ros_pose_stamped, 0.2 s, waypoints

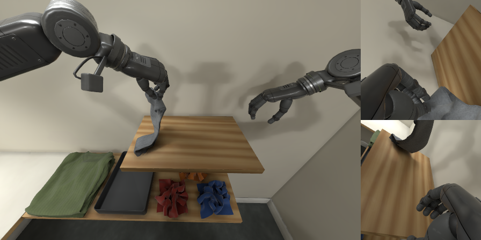R 445 -302 457, 5 12 -99, 34 93 13, 44, tips 15 17 125, 21 77 125, 4 76 126, -12 77 122, -28 79 109. L 438 73 550, 50 1 -87, -19 98 -10, 0, tips 16 -38 126, 22 -54 127, 3 -53 126, -13 -47 121, -27 -49 109. Base. Head 0 35. Camera 80 -1 707, 81 0 -58, 0 -100 0
right_pose: {position: {x: 0.4446, y: -0.3017, z: 0.4569}, orientation: {x: 0.174, y: 0.983, z: 0.065, w: 0.015}}
right_gripper: {position: 0.0442}
right_thumb: {thumb_x: 0.0155, thumb_y: 0.0172, thumb_z: 0.1245}
right_index: {index_x: 0.0212, index_y: 0.0765, index_z: 0.1255}
right_middle: {middle_x: 0.0038, middle_y: 0.0763, middle_z: 0.1256}
right_ring: {ring_x: -0.0125, ring_y: 0.0770, ring_z: 0.1220}
right_little: {little_x: -0.0280, little_y: 0.0791, little_z: 0.1092}
left_pose: {position: {x: 0.4380, y: 0.0732, z: 0.5499}, orientation: {x: -0.106, y: 0.960, z: -0.023, w: 0.258}}
left_gripper: {position: 0.0000}
left_thumb: {thumb_x: 0.0160, thumb_y: -0.0381, thumb_z: 0.1256}
left_index: {index_x: 0.0222, index_y: -0.0535, index_z: 0.1265}
left_middle: {middle_x: 0.0031, middle_y: -0.0528, middle_z: 0.1258}
left_ring: {ring_x: -0.0128, ring_y: -0.0470, ring_z: 0.1213}
left_little: {little_x: -0.0272, little_y: -0.0493, little_z: 0.1095}
base: {forward: 0.0000, left: 0.0000, turn_left: 0.000}
head: {pan: 0.001, tilt: 0.618}

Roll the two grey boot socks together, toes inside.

right_pose: {position: {x: 0.4445, y: -0.3016, z: 0.4570}, orientation: {x: 0.174, y: 0.983, z: 0.065, w: 0.015}}
right_gripper: {position: 0.0441}
right_thumb: {thumb_x: 0.0153, thumb_y: 0.0175, thumb_z: 0.1245}
right_index: {index_x: 0.0204, index_y: 0.0758, index_z: 0.1255}
right_middle: {middle_x: 0.0037, middle_y: 0.0763, middle_z: 0.1256}
right_ring: {ring_x: -0.0125, ring_y: 0.0768, ring_z: 0.1220}
right_little: {little_x: -0.0273, little_y: 0.0796, little_z: 0.1093}
left_pose: {position: {x: 0.4430, y: 0.0545, z: 0.5346}, orientation: {x: -0.091, y: 0.966, z: -0.030, w: 0.240}}
left_thumb: {thumb_x: 0.0171, thumb_y: -0.0633, thumb_z: 0.1152}
left_index: {index_x: 0.0201, index_y: -0.0395, index_z: 0.1200}
left_middle: {middle_x: 0.0041, middle_y: -0.0452, middle_z: 0.1221}
left_ring: {ring_x: -0.0127, ring_y: -0.0467, ring_z: 0.1212}
left_little: {little_x: -0.0271, little_y: -0.0492, little_z: 0.1095}
base: {forward: 0.0000, left: 0.0001, turn_left: 0.000}
